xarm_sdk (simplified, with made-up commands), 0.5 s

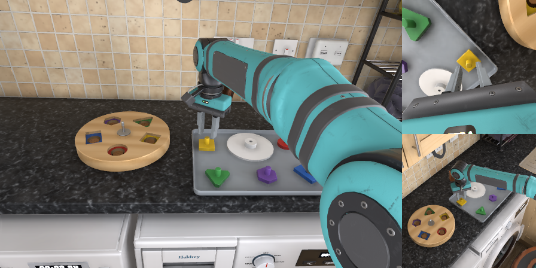R 702 119 58, 0 0 -100, 56 83 0, 32. Camera 49 201 476, 83 -8 -55, -7 -100 5
arm.set_servo_cartesian([702.0, 119.0, 57.7, 179.9, 0.2, 146.2])
arm.set_gripper_position(250)

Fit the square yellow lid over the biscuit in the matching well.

arm.set_servo_cartesian([702.2, 119.6, 30.1, 180.0, 0.2, 146.3])
